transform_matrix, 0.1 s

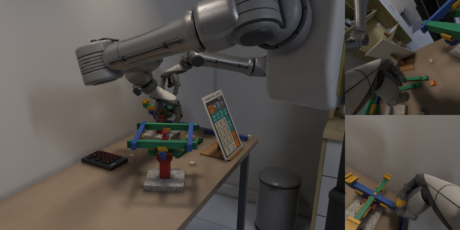R 746 -113 949, -1 6 -100, 96 29 1, 19, tips 15 31 135, 27 65 136, 7 67 135, -11 46 60. L 578 43 895, 12 -11 -99, 64 77 -1, 25, tips 15 -30 134, 25 -72 136, 7 -71 135, -11 -44 72. Base. Camera -317 814 1288, 72 -64 -29, -66 -75 0
right matrix: -0.286 0.958 -0.007 0.746 0.956 0.286 0.063 -0.113 0.063 0.011 -0.998 0.949; gripper: 0.019; thumb: 0.015 0.031 0.135; index: 0.027 0.065 0.136; middle: 0.007 0.067 0.135; ring: -0.011 0.046 0.060
left matrix: -0.760 0.638 0.123 0.578 0.628 0.770 -0.110 0.043 -0.165 -0.006 -0.986 0.895; gripper: 0.025; thumb: 0.015 -0.030 0.134; index: 0.025 -0.072 0.136; middle: 0.007 -0.071 0.135; ring: -0.011 -0.044 0.072
base: 0.000 0.000 0.000

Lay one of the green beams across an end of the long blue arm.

right matrix: -0.287 0.958 -0.007 0.747 0.956 0.286 0.064 -0.113 0.063 0.012 -0.998 0.948; gripper: 0.005; thumb: 0.016 0.048 0.130; index: 0.024 0.055 0.133; middle: 0.006 0.060 0.133
left matrix: -0.650 0.751 0.121 0.578 0.738 0.661 -0.136 0.013 -0.182 0.001 -0.983 0.876; thumb: 0.016 -0.030 0.133; middle: 0.006 -0.072 0.135
